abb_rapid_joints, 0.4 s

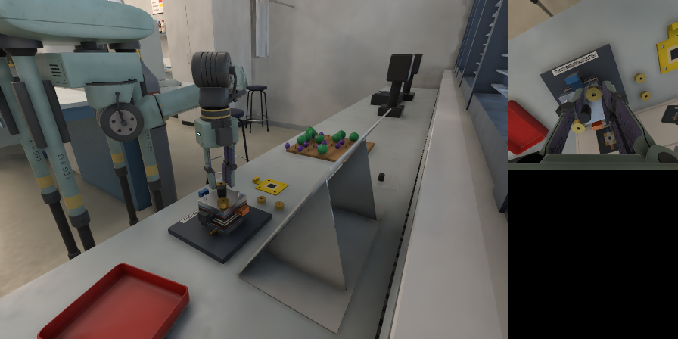R joints -70 99 71 128 70 99 142, 578 26 113, 0 0 -100, 40 92 0, 30. Torso joints 561. Base. Camera 953 -372 386, -52 75 -42, 82 57 -1
MoveAbsJ [-69.9,99.4,70.8,127.8,70.4,98.9,142.4], vmax, fine, tool0;
g_MoveTo 30.1;
Set_torso [561.5];
Set_base [0.0,0.0,0.0];

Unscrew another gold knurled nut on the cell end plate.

MoveAbsJ [-71.0,102.6,72.2,127.8,68.9,95.7,123.7], vmax, fine, tool0;
g_MoveTo 21.1;
Set_base [-0.2,-0.2,0.0];
